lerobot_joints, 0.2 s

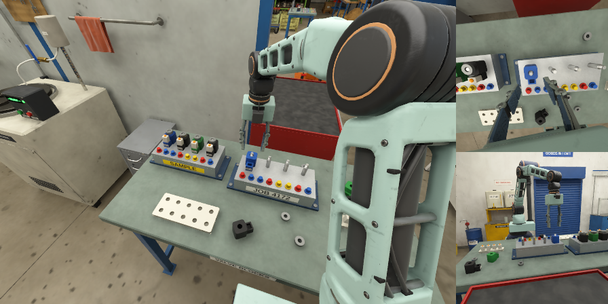R joints -15 27 12 87 -6 66 19, 512 216 191, 0 0 -100, 17 -99 0, 60. Torso joints 399. Base. Head 17 44. Camera -1 159 640, 69 21 -69, 29 -96 0
{"j1.pos": -15.4, "j2.pos": 27.2, "j3.pos": 12.0, "j4.pos": 86.7, "j5.pos": -5.9, "j6.pos": 66.5, "j7.pos": 18.8, "grip.pos": 43, "t1.pos": 399.0, "forward.pos": 0.0, "left.pos": 0.0, "turn_left.pos": 0.0, "pan.pos": 16.7, "tilt.pos": 43.7}

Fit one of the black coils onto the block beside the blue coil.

{"j1.pos": -12.9, "j2.pos": 23.0, "j3.pos": 16.2, "j4.pos": 94.2, "j5.pos": -6.8, "j6.pos": 64.0, "j7.pos": 2.7, "grip.pos": 43, "t1.pos": 399.0, "forward.pos": -0.1, "left.pos": 0.0, "turn_left.pos": 0.0, "pan.pos": 16.7, "tilt.pos": 43.7}
